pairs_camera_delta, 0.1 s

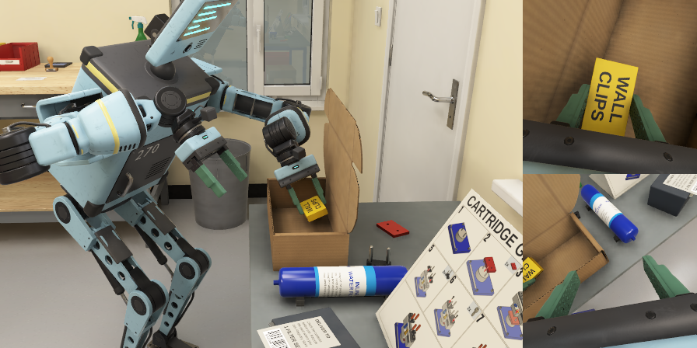R -65 18 1076, 64 77 -2, -43 33 -84, 86. L 132 82 1328, 40 91 -8, -91 40 -1, 53. Base. Camera 616, 0 -93 -36

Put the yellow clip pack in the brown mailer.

L: position x=+2 y=+13 z=+6 grip=-10 | base forward=+0 left=+0 turn_left=+0.0
